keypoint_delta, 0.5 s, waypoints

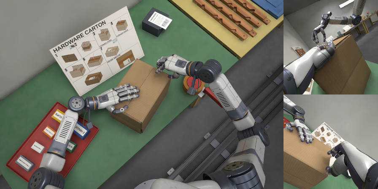R 92 985 502, -35 92 15, -81 -38 45, 44, tips 10 16 123, 25 75 130, 2 77 128, -14 76 124, -30 80 112. L -84 1090 393, 58 81 10, -75 58 -32, 41, tips 60 -87 65, 25 -138 103, 5 -147 106, -16 -140 103, -38 -121 88. Base. Camera 2030, 0 93 38, 100 0 0

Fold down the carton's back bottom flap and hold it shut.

R612509574513490388538532504t503484501i497521497m502515498r501516498l503514496 L500514503517487499479518484t485491508i501504503m499509510r501508507l500507507 B500500500
